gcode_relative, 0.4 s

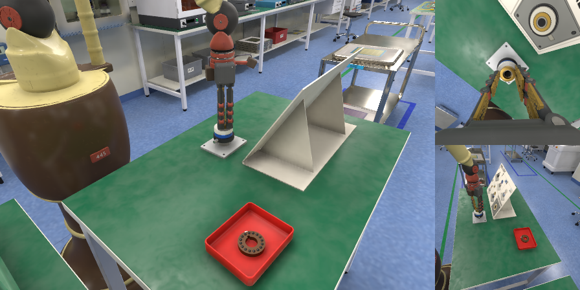R 457 284 98, 0 0 -100, 74 -67 0, 39. Camera 908 -298 486, -53 65 -55, 78 62 -3

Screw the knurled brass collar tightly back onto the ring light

G91 G1 X-0.3 Y-0.3 Z-0.7 A-0.1 B0.0 C1.0 S52.6
